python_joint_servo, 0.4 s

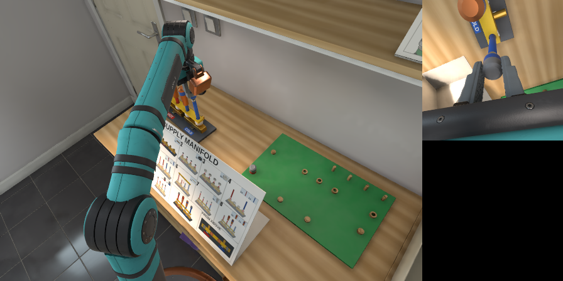R joints -40 13 71 0 96 135, 615 465 231, 0 0 -100, 100 -9 0, 25. Base. Camera 269 -177 833, 32 54 -78, 76 -64 -13
arm.servo_j([-0.699, 0.230, 1.239, -0.002, 1.673, 2.358])
arm.gripper.move(0.025)
base.move(0.000, 0.000, 0.000)

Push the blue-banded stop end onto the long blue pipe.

arm.servo_j([-0.699, 0.227, 1.255, -0.001, 1.658, 2.358])
arm.gripper.move(0.015)
